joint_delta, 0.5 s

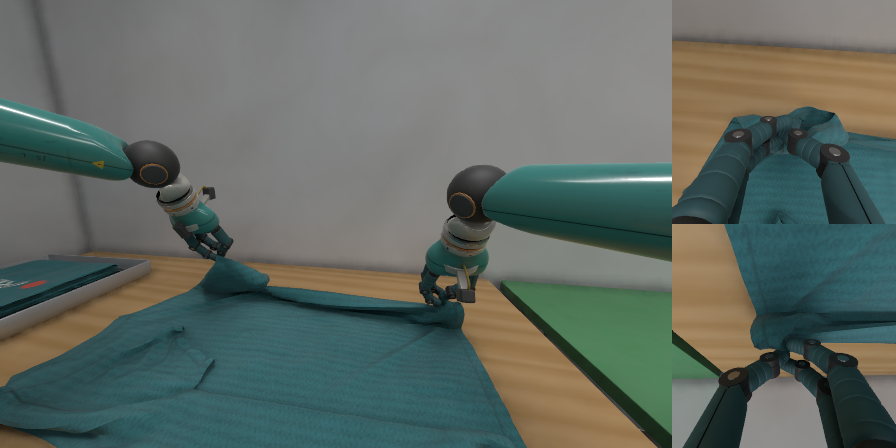R joints 75 16 -56 57 42 -68 -48, 656 3 70, 51 9 -86, -21 98 -2, 0, tips 0 -2 145, 12 11 147, -12 1 146. L joints 58 82 -62 92 -117 49 -41, 576 475 120, 57 13 -81, 22 -98 -1, 0, tips 0 1 144, 12 2 146, -12 -6 148. Torso joints 486. Base. Head 22 12. Camera 195 35 297, 91 37 -21, 38 -93 0

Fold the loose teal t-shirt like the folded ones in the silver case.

R487523499561491480521500t500515492i500486494m500489494 L481549510576481499544500t500488494i500510494m500515492 B500500500 E500500
